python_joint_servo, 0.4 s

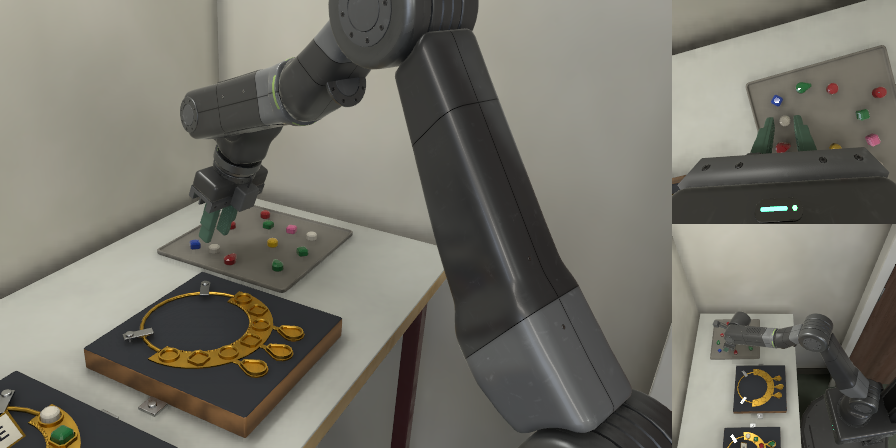R joints 27 44 65 5 49 -13, 630 -352 845, 35 -10 -93, -29 -96 0, 27. Torso joints 307. Base. Camera 150 451 1286, 30 -86 -42, -94 -35 5
arm.servo_j([0.478, 0.776, 1.141, 0.093, 0.853, -0.234])
arm.gripper.move(0.027)
torso.move(0.307)
base.move(0.000, 0.000, 0.000)

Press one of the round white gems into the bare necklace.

arm.servo_j([0.479, 0.789, 1.129, 0.094, 0.853, -0.235])
